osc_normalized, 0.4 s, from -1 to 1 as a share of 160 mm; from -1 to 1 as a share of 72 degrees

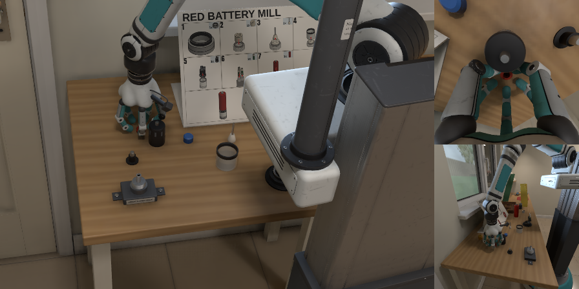R 520 330 22, 0 0 -100, 41 91 0, 38, tips 0 -27 147, 25 -8 147, 16 21 147, -16 21 147, -26 -8 147. Base. Camera -730 631 1149, 68 -28 -68, -32 -95 8

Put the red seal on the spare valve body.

[0.002, -0.002, -0.059, 0.000, 0.000, 0.000, 0.52, 0.000, 0.000, 0.000, 0.000, 0.000, 0.000, 0.000, 0.000, 0.000, 0.000, 0.000, 0.000, 0.000, 0.000, 0.000, 0.000, 0.000, 0.000]
